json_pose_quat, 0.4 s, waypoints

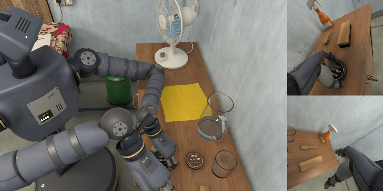R 615 35 263, 0 0 -100, 100 0 0, 96, tips 15 -12 123, 21 106 124, 4 106 125, -13 107 122, -28 104 102. L 522 206 15, 0 0 -100, -100 0 0, 73, tips 15 -2 124, 24 -90 126, 6 -90 125, -10 -40 66, -22 -40 60. Camera 744 -152 859, -45 50 -74, 74 67 0
{"right": {"position": [0.615, 0.035, 0.263], "rotation": [0.000, -0.707, -0.707, 0.000], "gripper": 0.096, "thumb": [0.015, -0.012, 0.123], "index": [0.021, 0.106, 0.124], "middle": [0.004, 0.106, 0.125], "ring": [-0.013, 0.107, 0.122], "little": [-0.028, 0.104, 0.102]}, "left": {"position": [0.522, 0.206, 0.015], "rotation": [0.001, -0.708, 0.706, -0.002], "gripper": 0.073, "thumb": [0.015, -0.002, 0.124], "index": [0.024, -0.090, 0.126], "middle": [0.006, -0.090, 0.125], "ring": [-0.010, -0.040, 0.066], "little": [-0.022, -0.040, 0.060]}}

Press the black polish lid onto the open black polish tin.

{"right": {"position": [0.615, 0.034, 0.264]}, "left": {"position": [0.502, 0.224, 0.068], "rotation": [0.001, -0.708, 0.706, -0.003], "gripper": 0.055, "thumb": [0.016, -0.023, 0.124], "index": [0.023, -0.082, 0.126], "middle": [0.006, -0.080, 0.124], "ring": [-0.010, -0.040, 0.062], "little": [-0.020, -0.040, 0.056]}}
